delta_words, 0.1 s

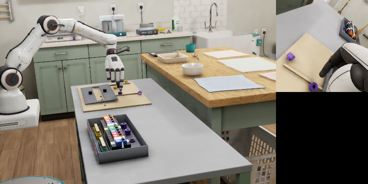R -138 539 2041, 0 100 -1, 23 -1 -97, 23, tips 21 36 177, 22 98 179, 9 61 105, -14 57 94, -31 55 84. Base. Camera 605, -1 27 96, 100 5 0

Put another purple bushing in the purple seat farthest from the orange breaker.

R down 3 away 3 tipaway 0 close 1t500500500i499499500m500500500r500500500l500500500 B500500500
